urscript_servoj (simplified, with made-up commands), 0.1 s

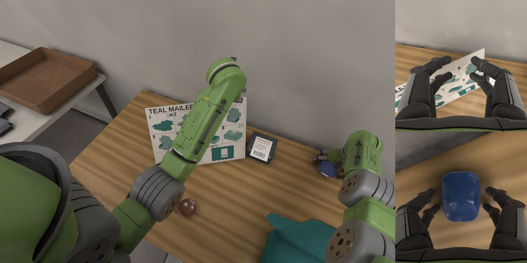R joints 22 47 13 14 20 -74 114, 656 -432 799, 18 -8 -98, -42 -91 0, 95, tips 18 -56 147, 18 55 147, -18 54 147, -18 -54 147. L joints -18 -12 85 53 19 -105 138, 633 83 1119, 66 4 -75, 3 -100 -3, 36, tips 19 26 146, 18 -26 147, -18 -26 146, -18 26 147. Torso joints 745. Base. Camera 104 22 1584, 57 19 -80, 31 -95 0
right: servoj([0.3825, 0.8267, 0.2196, 0.2489, 0.3490, -1.2921, 1.9865])
right: rq_move(62)
right: set_thumb([0.018, -0.056, 0.147])
right: set_index([0.018, 0.055, 0.147])
right: set_middle([-0.018, 0.054, 0.147])
right: set_ring([-0.018, -0.054, 0.147])
left: servoj([-0.3154, -0.2072, 1.4886, 0.9325, 0.3308, -1.8408, 2.4035])
left: rq_move(183)
left: set_thumb([0.019, 0.026, 0.146])
left: set_index([0.018, -0.026, 0.147])
left: set_middle([-0.018, -0.026, 0.146])
left: set_ring([-0.018, 0.026, 0.147])
set_torso([0.745])
set_base([0.000, 0.000, 0.0000])

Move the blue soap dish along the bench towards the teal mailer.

right: servoj([0.3829, 0.8299, 0.2134, 0.2497, 0.3491, -1.2879, 1.9843])
right: rq_move(89)
right: set_thumb([0.018, -0.048, 0.147])
right: set_index([0.018, 0.046, 0.147])
right: set_middle([-0.018, 0.046, 0.147])
right: set_ring([-0.018, -0.044, 0.147])
left: servoj([-0.3153, -0.2050, 1.4878, 0.9308, 0.3307, -1.8407, 2.4035])
left: rq_move(184)
left: set_thumb([0.019, 0.025, 0.146])
left: set_ring([-0.018, 0.025, 0.147])
